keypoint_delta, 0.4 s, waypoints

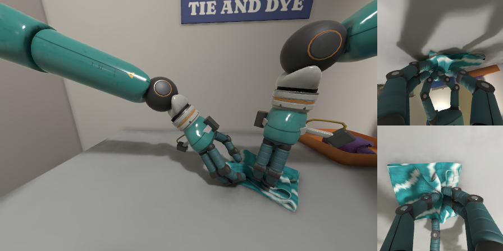R 166 181 229, -7 100 6, -64 1 -77, 3, tips 0 -10 142, 12 10 145, -12 11 145. L 110 177 254, 72 69 -9, 36 -25 90, 40, tips 0 30 145, 12 -28 146, -12 -28 146. Base. Head 6 17. Camera 207, 0 29 96, 100 0 0

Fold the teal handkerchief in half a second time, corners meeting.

R498499498504501504495501494t500496503i500502501m500502502 L500501500502498504499500496t500500500i500499501m500500500
